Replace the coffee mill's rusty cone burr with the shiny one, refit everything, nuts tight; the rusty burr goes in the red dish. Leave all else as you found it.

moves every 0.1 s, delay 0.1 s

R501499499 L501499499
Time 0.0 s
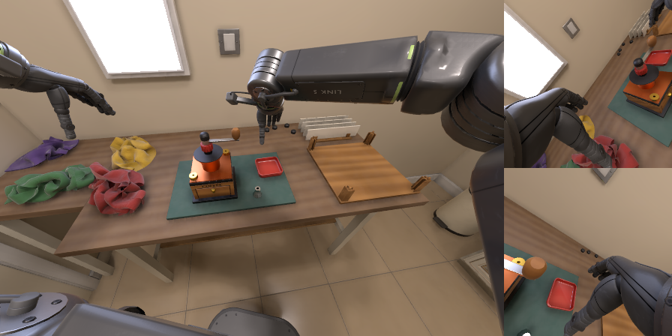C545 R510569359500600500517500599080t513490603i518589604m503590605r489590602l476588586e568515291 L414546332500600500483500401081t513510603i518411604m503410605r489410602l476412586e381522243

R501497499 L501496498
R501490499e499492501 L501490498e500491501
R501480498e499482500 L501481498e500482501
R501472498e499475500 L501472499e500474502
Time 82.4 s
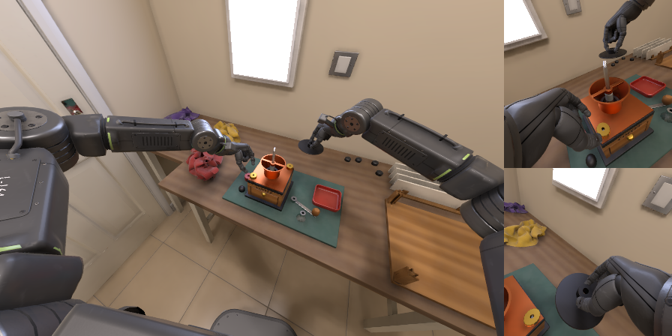C545 R555597375466594506516500599010t513524604i513556605m506537552r492535547l482535543e604562283 L498602356537590478448500414020t513483604i513438605m505464563r492466556l483467550e408542307

R506564500500501500500
R504560500
R502555499
R501548499
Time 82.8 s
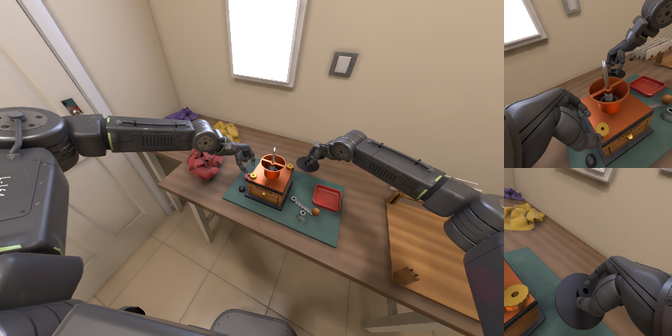C545 R557619375466594506517500599010t513524604i513556605m506537552r492535547l482535543e602571282 L498603356537590478448500414020t513483604i513438605m505464563r492466556l483467550e408542307

R500540499
R500531499
R499523499
R500515498
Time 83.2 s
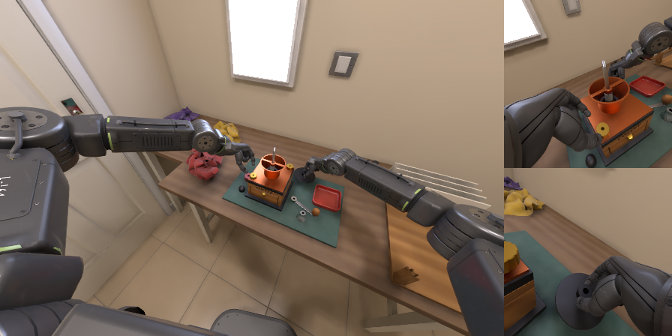C545 R558633375466594506517500599010t513524604i513556605m506537552r492535547l482535543e600577282 L498603356537590478448500414020t513483604i513438605m505464563r492466556l483467550e408542307

R500508498
hold
hold
hold
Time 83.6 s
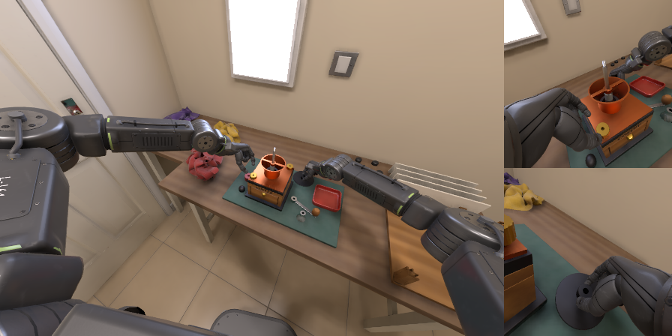C545 R558636375466594506517500599010t513524604i513556605m506537552r492535547l482535543e599578282 L498603356537590478448500414020t513483604i513438605m505464563r492466556l483467550e409542307

Rt501510497i501491497r500501500
Rt500503499i500497499r500501500
Rt500499500i500501500r500499500
R500497499t500499500i500501500r500499500
R504488498t500498500i500502500
R507476498t501500500i501500500e508486499
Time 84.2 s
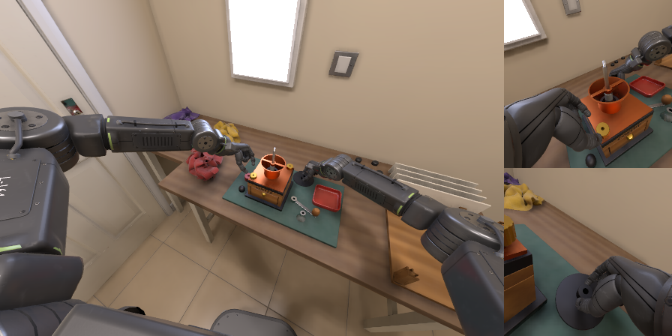C545 R558635375466594506517500599013t512522604i513558605m506537552r492535547l482535543e600578282 L498603356537590478448500414020t513483604i513438605m505464563r492466556l483467550e409542307

R509463497500502501500t500497500i500503500
R505455497501505502500t500495500m500499504r500500501l500499503
R496450494501508503500m500500505r500499505
R484448491501510504500i500502500m500500505r500499504
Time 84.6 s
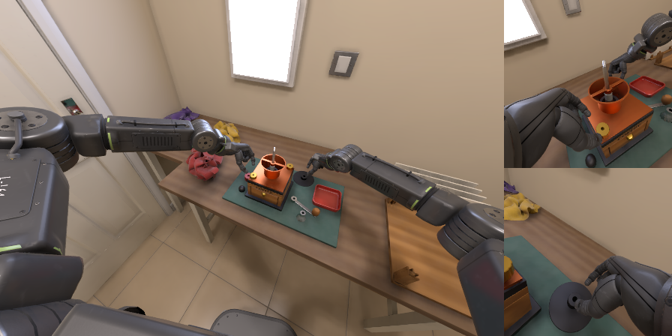C545 R559621375465593508522499598018t513518604i513561605m506537556r492535549l481535545e604571281 L498602356537590478448500414020t513483604i513438605m505464563r492466556l483467550e408542307

R475452488501511504500m500500505l501499504
R469458487501510504500m500500505r500500504e498485506
R469467486501509503500m500500504l500500502
R471476485501508503500r500500503l500500501
